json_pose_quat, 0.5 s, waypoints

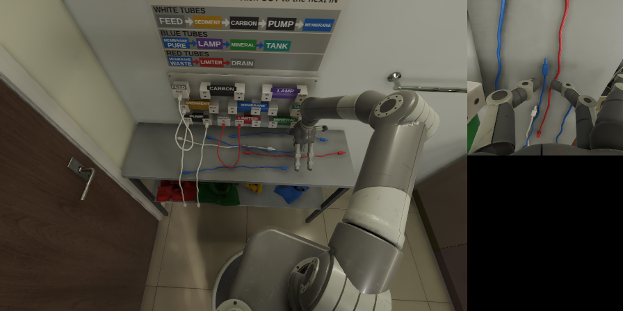R 674 114 835, 0 -1 -100, -90 -43 0, 20, tips 0 -22 176, 30 125 157, 0 21 178, -30 125 157. Base. Head 22 60. Camera 2 182 1780, 47 19 -86, 37 -93 0
{"arm": {"position": [0.674, 0.114, 0.835], "rotation": [0.003, 0.846, -0.533, 0.002], "gripper": 0.020, "thumb": [0.000, -0.022, 0.176], "index": [0.030, 0.125, 0.157], "middle": [0.000, 0.021, 0.178], "ring": [-0.030, 0.125, 0.157]}, "base": [0.000, 0.000, 0.000], "head": [0.382, 1.043]}

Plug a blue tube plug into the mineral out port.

{"arm": {"position": [0.682, 0.106, 0.799], "rotation": [0.004, 0.846, -0.533, 0.001], "gripper": 0.019, "thumb": [0.000, -0.021, 0.176], "index": [0.030, 0.124, 0.158], "middle": [0.000, 0.019, 0.178], "ring": [-0.030, 0.124, 0.158]}}
